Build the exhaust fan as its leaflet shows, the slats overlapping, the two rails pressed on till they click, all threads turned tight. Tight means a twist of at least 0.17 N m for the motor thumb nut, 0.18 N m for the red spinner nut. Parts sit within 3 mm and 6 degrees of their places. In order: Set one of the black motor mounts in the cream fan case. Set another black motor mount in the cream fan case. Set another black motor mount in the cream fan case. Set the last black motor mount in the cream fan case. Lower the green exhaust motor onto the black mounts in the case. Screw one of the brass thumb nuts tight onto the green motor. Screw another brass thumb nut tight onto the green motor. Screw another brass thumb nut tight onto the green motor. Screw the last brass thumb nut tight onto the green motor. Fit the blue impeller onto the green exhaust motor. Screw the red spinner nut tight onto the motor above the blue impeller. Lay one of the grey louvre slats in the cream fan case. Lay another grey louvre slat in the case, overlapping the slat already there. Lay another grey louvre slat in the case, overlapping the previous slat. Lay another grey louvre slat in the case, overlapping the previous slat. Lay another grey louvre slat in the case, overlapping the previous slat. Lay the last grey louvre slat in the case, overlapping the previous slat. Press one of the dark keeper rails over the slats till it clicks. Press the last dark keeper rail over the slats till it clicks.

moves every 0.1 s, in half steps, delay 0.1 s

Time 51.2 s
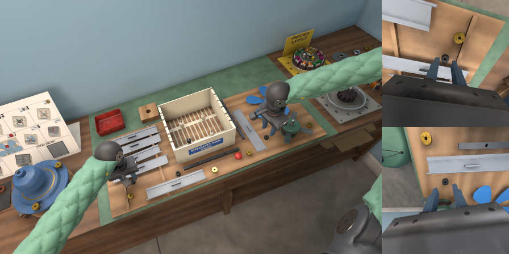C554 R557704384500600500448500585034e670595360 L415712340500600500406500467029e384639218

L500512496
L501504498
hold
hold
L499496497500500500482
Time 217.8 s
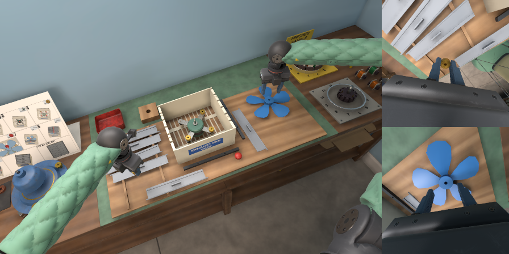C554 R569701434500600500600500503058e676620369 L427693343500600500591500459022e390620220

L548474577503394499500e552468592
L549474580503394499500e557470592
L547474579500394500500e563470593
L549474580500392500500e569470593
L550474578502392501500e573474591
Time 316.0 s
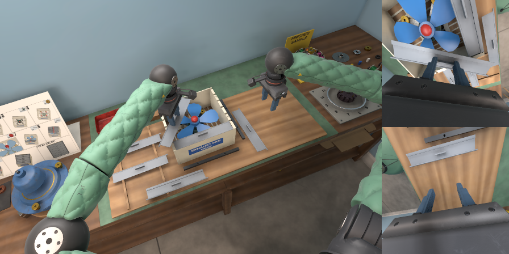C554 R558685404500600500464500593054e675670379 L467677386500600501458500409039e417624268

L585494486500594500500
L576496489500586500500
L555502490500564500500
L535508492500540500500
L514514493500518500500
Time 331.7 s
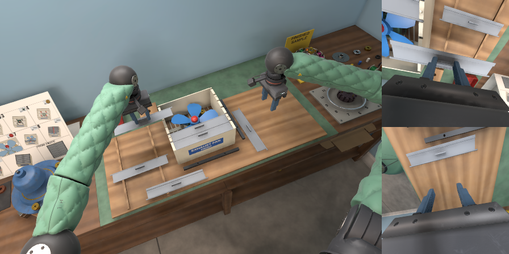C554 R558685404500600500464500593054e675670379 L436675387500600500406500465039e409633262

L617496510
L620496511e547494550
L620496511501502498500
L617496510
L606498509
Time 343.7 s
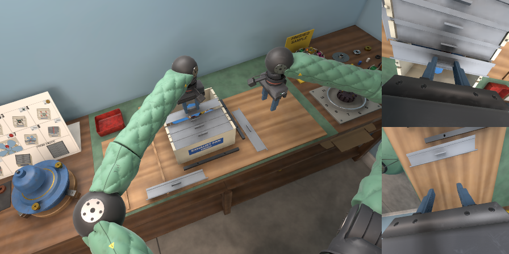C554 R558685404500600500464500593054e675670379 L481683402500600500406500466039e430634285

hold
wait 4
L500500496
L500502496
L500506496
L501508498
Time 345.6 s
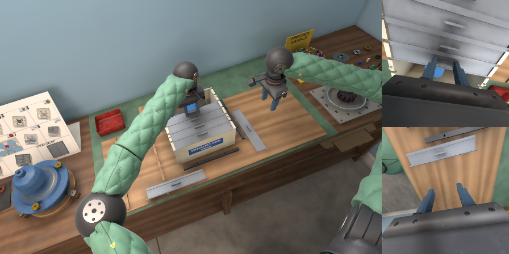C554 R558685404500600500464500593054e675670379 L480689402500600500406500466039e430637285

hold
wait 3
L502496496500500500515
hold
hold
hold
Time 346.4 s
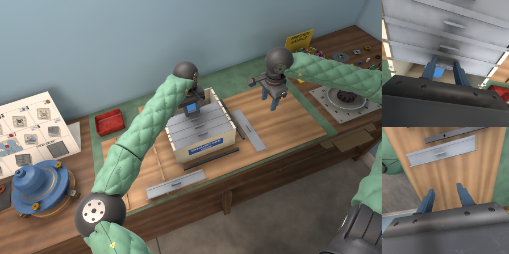C554 R558685404500600500464500593054e675670379 L480689402500600500406500466051e430637285

hold
L499496497
R497500497 L499490497
R488508492 L500476496
R474520486 L500462496
R453536478 L500452496
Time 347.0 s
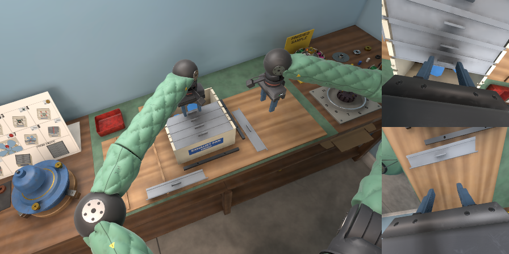C554 R556687403500600500464500593054e675668379 L480686402500600500406500466054e430636285

R439546474 L495456487
R437552473 L484468464
R445548475 L468482439
R462536482 L455494416
R483522490 L450500402
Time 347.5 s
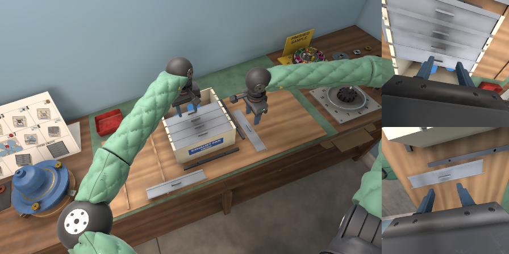C554 R542700397501600500464500593054e667641383 L476678393500600501406500466054e424632279

R495510496 L450504398
L450508398
L446510396e435510417
Re491498505 L445512395e440508415
L446510396
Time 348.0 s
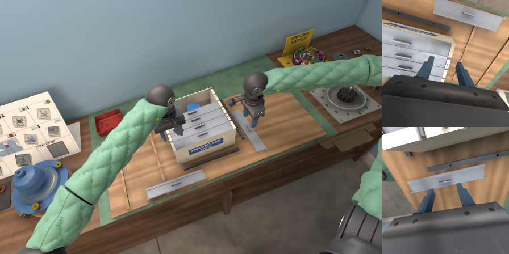C554 R540703397500600500464500593054e666639383 L461680366500600501406500466054e404632256

L446512396
L448510397
L446510396
L449508404e463514413
L457508416e472512423
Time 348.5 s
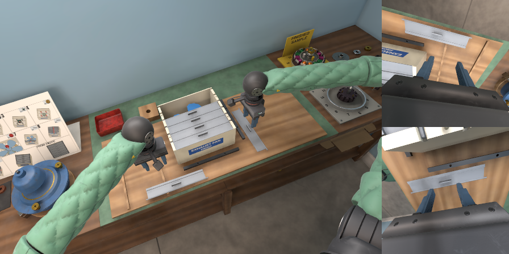C554 R540703397500600500464500593054e666640384 L447684339500600501406500466054e389636229

L470504440e482510448
L482502463
L492498483
hold
L501498498
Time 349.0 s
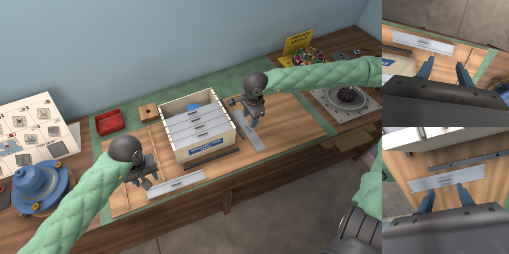C554 R540703397500600500464500593054e666640384 L441685328500600500406500466054e384637215

hold
hold
R502510496
R502528496
R502544496
R502550496
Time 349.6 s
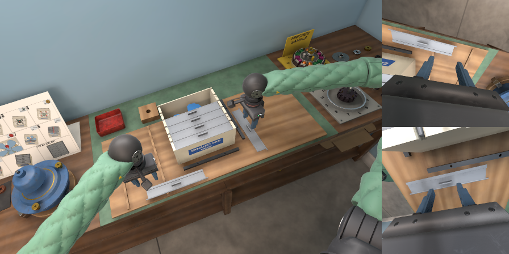C554 R540706397500600500464500593054e666641384 L441685327500600500406500466054e384637215

R502544496
R501530498
R501512498
R501502498
hold
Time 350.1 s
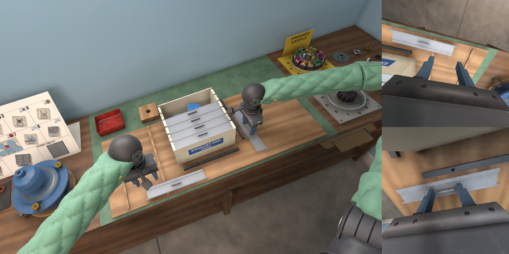C554 R540716397500600500464500593054e665642385 L441685328500600500406500466054e384637215

R501498498500500500476
hold
hold
hold
hold
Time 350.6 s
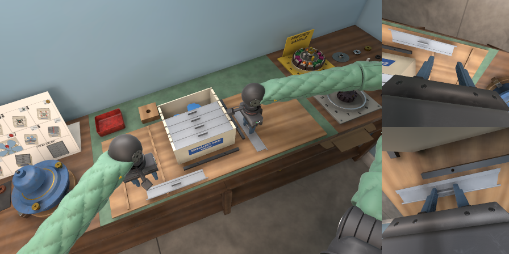C554 R540717397500600500464500593039e664642385 L441685328500600500406500466054e384637215

hold
R502478496
R502458496
R501428498
R496402498500498500500e492466498
R487388499500490500500e476440500
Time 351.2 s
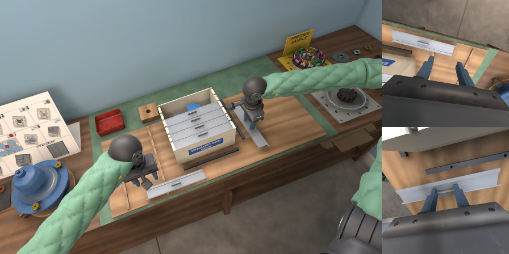C554 R540706397500600500464500593039e665641384 L441685328500600500406500466054e384637215

R475386502501480498500e464414501
R453394507501468498500e440396506
R431404512500454500500e420386507
R412428515500438500500e402394512
R399450519500428500500
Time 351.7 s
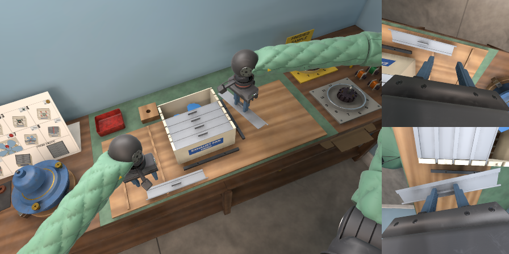C554 R528679399500600500438500579039e655619384 L441685328500600500406500466054e384637215

R389474522500422500500
R389490522499420502500
R386498523499418502500
R385502524501418503500e371488527
R391506521501424503500e378502525
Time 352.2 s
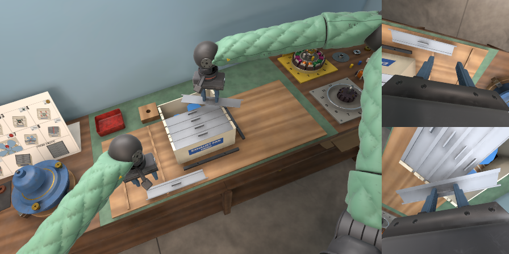C554 R497674406501600500401501515039e624601388 L441685328500600500406500466054e384637215

R405508520502432501500e390506520
R430508514502448501500
R456510509502466501500
R480514504499482502500
R497518501
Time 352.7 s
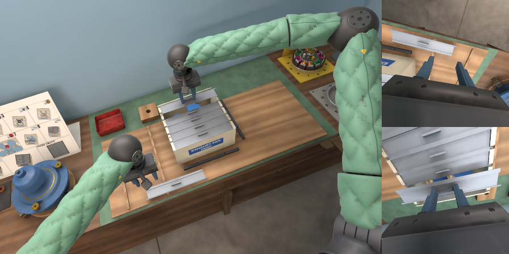C554 R477678411500600501406501467039e602601392 L441685328500600500406500466054e384637215

R503520499
R503516497
R502510496
R501504498
R501500498
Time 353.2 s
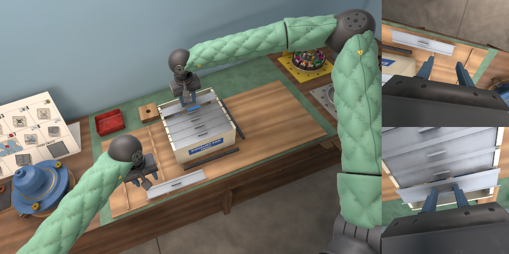C554 R477683411500600500406500466039e601603393 L441685328500600500406500466054e384637215

hold
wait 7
R499498497
R501500498
R503504499
R501506498502500501500
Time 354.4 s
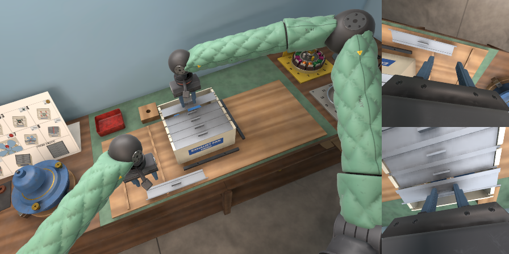C554 R477683411500600500406500466039e601603394 L441685328500600500406500466054e384637215

R502506496
R502506496
R501508498
R499508497
R499508497
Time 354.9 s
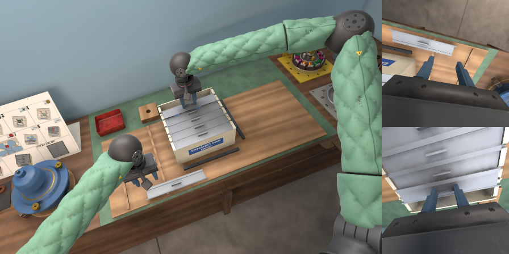C554 R477686411500600500406500466039e601604394 L441685328500600500406500466054e384637215

R502506496
R502506496
R502506496
R501508498
R501496498
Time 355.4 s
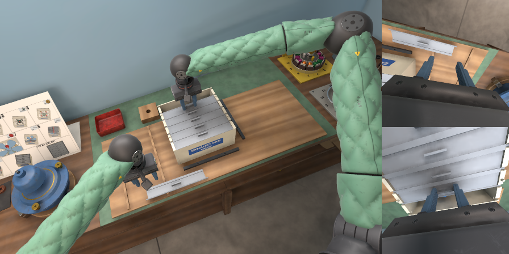C554 R477688411500600501406500466039e601605394 L441685328500600500406500466054e384637215

hold
hold
hold
hold
hold
R500496496500500500515
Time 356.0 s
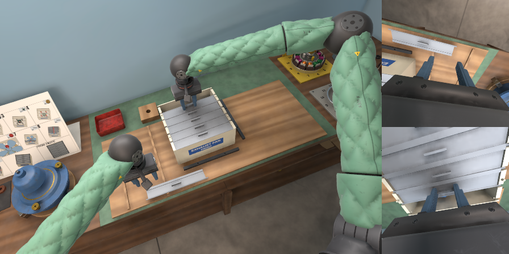C554 R477688411500600500406500466039e600605394 L441685328500600500406500466054e384637215

hold
hold
R502496496
R502492496 L503498497
R501476498 L513506501
R501460498 L527516508497500501500
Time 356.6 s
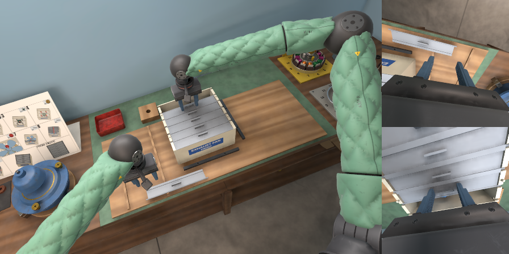C554 R477688411500600500406500466054e601604394 L441685328500600500406500466054e384637215

R503452497 L549528514497500503500
R512456499 L565538521496500505500
R539468502 L573548523494500504500
R569484508 L567548522494500504500
R599498510e579534505 L547538513e517516550
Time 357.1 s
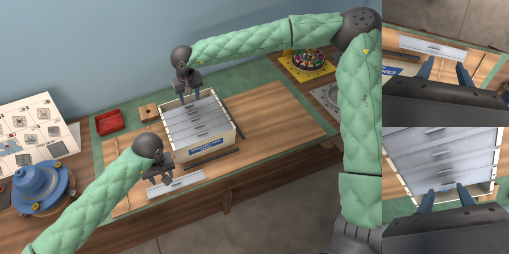C554 R481678411500600500406500466054e605602392 L454694332497600496406496466054e388639228

R613504512501500498500e595546504 L526524505
R616506511e599552499 L509510500
R618510512501500498516 L501502498500500500500
R619514513
R619514513
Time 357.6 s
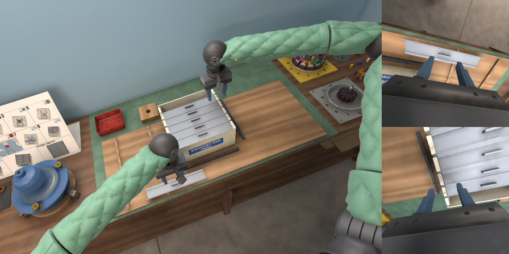C554 R510680415500600501406500466054e635614391 L461701335496600495406494466054e390640235

R613512512
R601512511e577586487
R575508508
R548504506
R520498500
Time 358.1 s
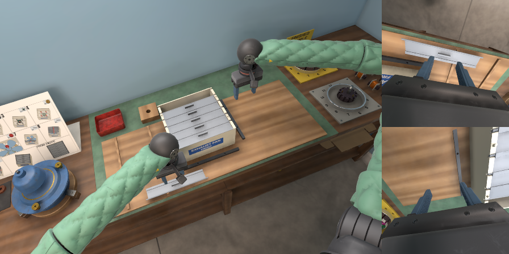C554 R538685419500600501406500466070e660637386 L461701335496600495406494466054e390641234

hold
R501496498
hold
hold
L501500498
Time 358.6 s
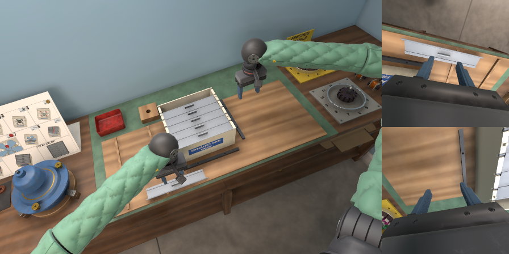C554 R541685419500600501406501466070e662639385 L461701335496600495406494466054e390641235

L501512498
L499526497
L499544497
L501552498
L501546498500502500500
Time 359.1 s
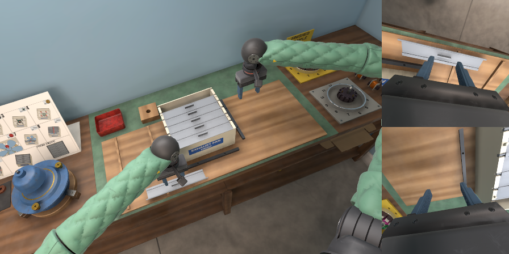C554 R541685419500600501406501466070e662639385 L461707335496600495406494466054e390644235

L501528498
L502514496
L501504498
hold
hold
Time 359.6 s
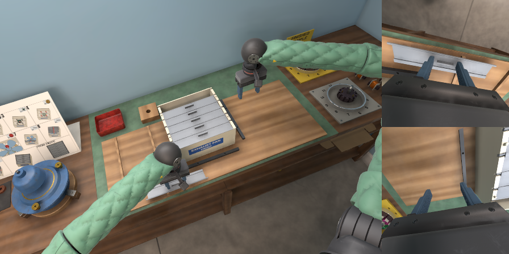C554 R541685419500600501406501466070e662639385 L461715335496600495406494467054e390649236

L499496497500500500476
hold
hold
hold
hold
hold
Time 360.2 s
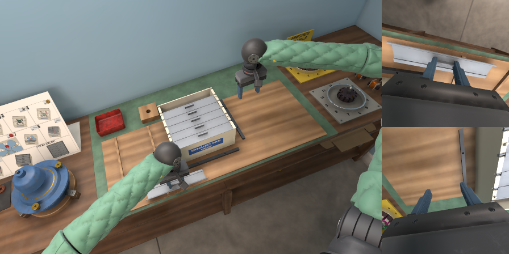C554 R541685419500600501406501466070e662639385 L461715335496600494406494467039e390649236

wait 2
L502480496
L502460496
L501430498502498501500e504464500
L502404501500496500500e509452504
L502388510500486500500e515446511
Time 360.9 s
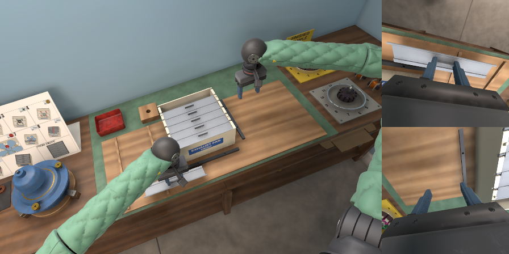C554 R541685419500600501406501466070e662639385 L461704335496600495406494466039e390644235

L505384522500474500500e521444521
L508392541501454498500e530446536
L511404562503434499500e538448551
L512430578503416499500e546454563
L515454588503404499500
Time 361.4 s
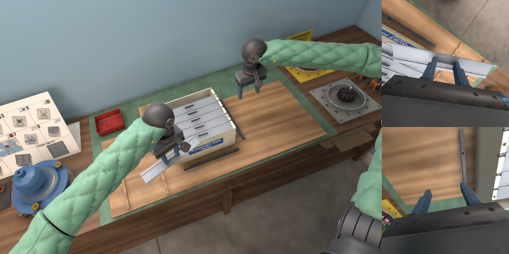C554 R541685419500600501406501466070e662639385 L463677347499600494428495431039e396627240

L515474593502400501500
L515490593504398502500
L515500593504398502500e557486572
L514504594504398502500e563484573
L513504596504398502500
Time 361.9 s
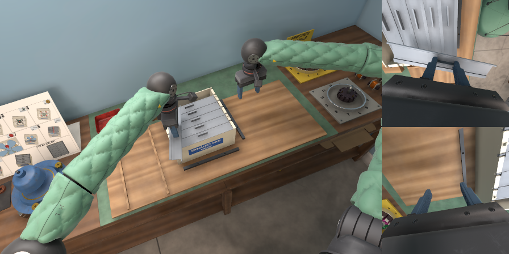C554 R541685419500600501406501466070e662639386 L467673372503600496515496401039e410619257

L514502594503398503500
L512504594503398503500
L513504592503400503500
L512504594503398503500
L513504592503400503500
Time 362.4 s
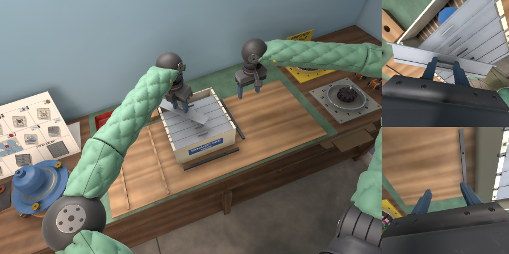C554 R541685419500600501406501466070e662639386 L471674399502600499589498455039e428615276

L513506587501404503500
L510508579501412503500
L506510558501434503500
L506512536501458503500
L500516513502480501500
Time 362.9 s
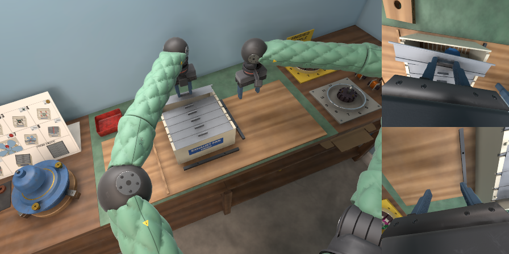C554 R541685419500600501406501466070e662639386 L474677419500600500596500529039e450619293

L499520502
L499520497500500500500
L502518496e520524518
L502512496
L500504496
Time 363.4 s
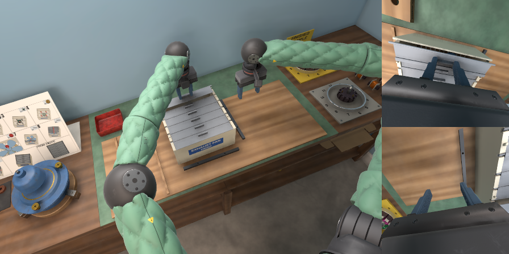C554 R541685419500600501406501466070e662639386 L474682421500600500594500534039e452622295

hold
L500498496
hold
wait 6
L500498496
L499500493
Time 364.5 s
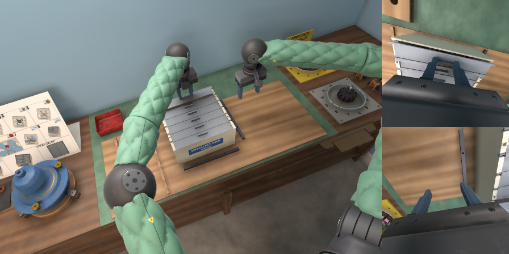C554 R541685419500600501406501466070e662639386 L474683421500600500594500534039e452622295

L499504493
L500506496
L501506498
L500504496
L500504496
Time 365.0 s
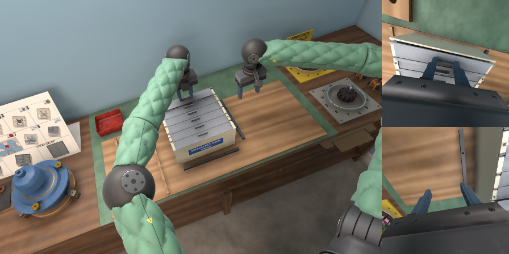C554 R541685419500600501406501466070e662639386 L474685420500600500594500534039e451622294

L500506496
L500506496
L500506496
L502506496
L502496496
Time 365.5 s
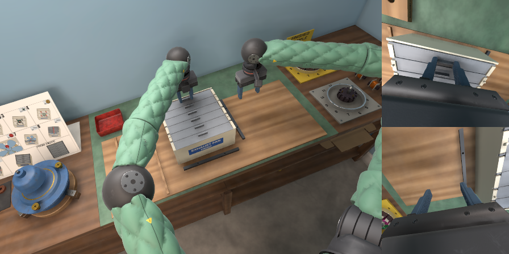C554 R541685419500600501406501466070e662639386 L474687420500600500594500534039e451623294

hold
hold
hold
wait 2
L500494496
L500492496
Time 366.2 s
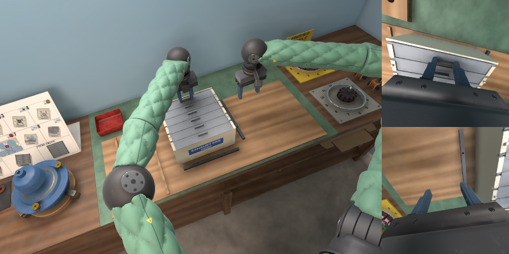C554 R541685419500600501406501466070e662639386 L474687420500600500594500534039e451623294

L500492496500498500500
L502494496501498498500
L502496496502496496500
L503500495
L503504495
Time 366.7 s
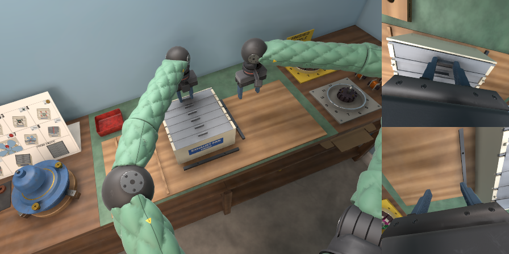C554 R541685419500600501406501466070e662639386 L474686421501600501594499534039e450623294

L502506496
L502496496500500500500
L502492496501500498500
L500494496
hold
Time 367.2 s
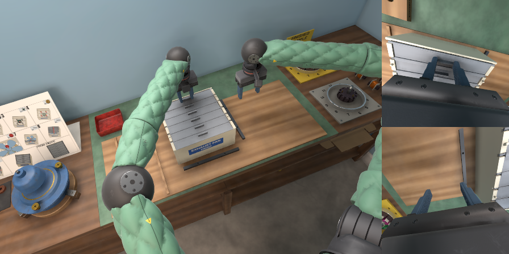C554 R541685419500600501406501466070e662639386 L474686421501600501594499535039e450623294

hold
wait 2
L500494496
L500492496
L500492496499500502500
L500496496
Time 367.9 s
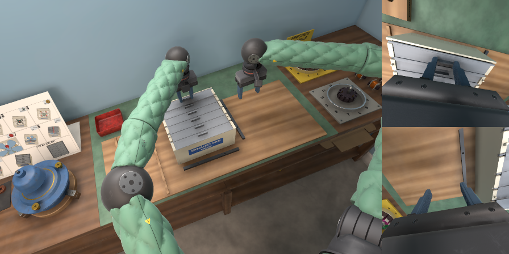C554 R541685419500600501406501466070e662639386 L474686420501600501594499535039e450623294

L500500496499500502500
L499504497
L500506496
L500506496
L500506496
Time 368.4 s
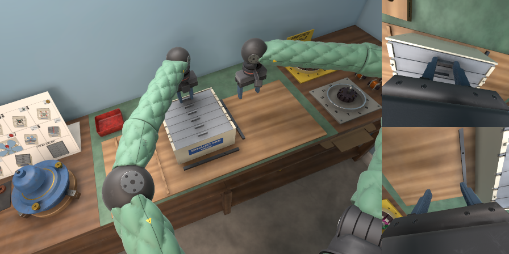C554 R541685419500600501406501466070e662639386 L474687420500600501594500535039e450623294

L500496496
hold
hold
hold
hold
hold
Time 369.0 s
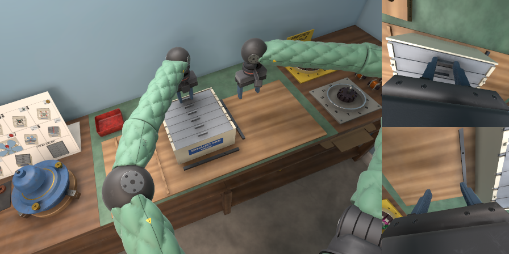C554 R541685419500600501406501466070e662639386 L474687420500600501594500535039e450624294

L502496496500500500515
hold
hold
L500496496
R499498497 L500494496
R488508492 L500482496
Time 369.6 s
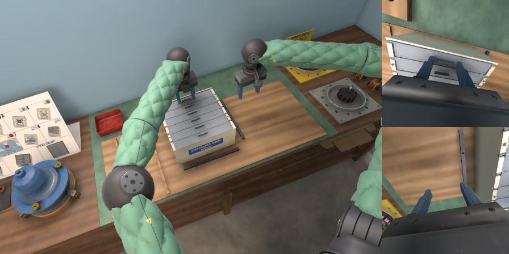C554 R541685419500600501406501466070e662639386 L474687420500600500594500535054e450623294

R473520487500500500490 L500466496
R454542481 L498454495
R439562474 L498452490500504500500
R453564478 L491466467500516500500
R473560487 L486480439500530500500
